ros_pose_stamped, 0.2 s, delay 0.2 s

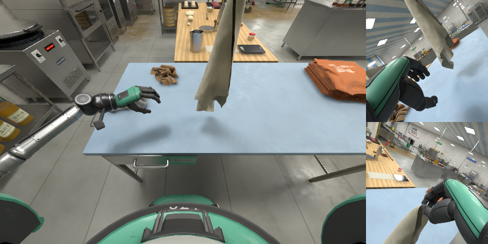R 489 -116 1306, 44 -19 -88, 60 -66 45, 0, tips 17 46 121, 21 58 124, 4 55 124, -13 53 122, -27 56 109. L 479 127 952, 26 -61 -75, -30 68 -67, 50, tips 15 -15 124, 21 -79 125, 4 -79 125, -12 -80 121, -27 -82 110. Base. Head 0 48. Camera 116 0 1323, 60 0 -80, 0 -100 0
right_pose: {position: {x: 0.4887, y: -0.1162, z: 1.3055}, orientation: {x: 0.895, y: 0.370, z: 0.173, w: 0.180}}
right_gripper: {position: 0.0000}
right_thumb: {thumb_x: 0.0168, thumb_y: 0.0457, thumb_z: 0.1209}
right_index: {index_x: 0.0206, index_y: 0.0577, index_z: 0.1244}
right_middle: {middle_x: 0.0039, middle_y: 0.0552, middle_z: 0.1238}
right_ring: {ring_x: -0.0126, ring_y: 0.0533, ring_z: 0.1215}
right_little: {little_x: -0.0274, little_y: 0.0558, little_z: 0.1092}
left_pose: {position: {x: 0.4793, y: 0.1271, z: 0.9522}, orientation: {x: -0.193, y: 0.914, z: -0.349, w: 0.071}}
left_gripper: {position: 0.0496}
left_thumb: {thumb_x: 0.0150, thumb_y: -0.0146, thumb_z: 0.1244}
left_index: {index_x: 0.0208, index_y: -0.0791, index_z: 0.1252}
left_middle: {middle_x: 0.0040, middle_y: -0.0793, middle_z: 0.1253}
left_ring: {ring_x: -0.0124, ring_y: -0.0803, ring_z: 0.1215}
left_little: {little_x: -0.0274, little_y: -0.0815, little_z: 0.1095}
base: {forward: 0.0000, left: 0.0000, turn_left: 0.000}
head: {pan: 0.000, tilt: 0.838}

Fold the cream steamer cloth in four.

right_pose: {position: {x: 0.4876, y: -0.1187, z: 1.3088}, orientation: {x: 0.921, y: 0.311, z: 0.149, w: 0.182}}
right_thumb: {thumb_x: 0.0169, thumb_y: 0.0514, thumb_z: 0.1190}
right_index: {index_x: 0.0205, index_y: 0.0509, index_z: 0.1221}
right_middle: {middle_x: 0.0040, middle_y: 0.0542, middle_z: 0.1233}
right_ring: {ring_x: -0.0127, ring_y: 0.0541, ring_z: 0.1216}
right_little: {little_x: -0.0270, little_y: 0.0565, little_z: 0.1092}
left_pose: {position: {x: 0.4796, y: 0.1274, z: 0.9524}, orientation: {x: -0.193, y: 0.914, z: -0.349, w: 0.071}}
left_gripper: {position: 0.0492}
left_thumb: {thumb_x: 0.0152, thumb_y: -0.0145, thumb_z: 0.1240}
left_index: {index_x: 0.0208, index_y: -0.0787, index_z: 0.1254}
left_middle: {middle_x: 0.0040, middle_y: -0.0792, middle_z: 0.1253}
left_ring: {ring_x: -0.0124, ring_y: -0.0802, ring_z: 0.1215}
base: {forward: 0.0000, left: -0.0001, turn_left: 0.000}
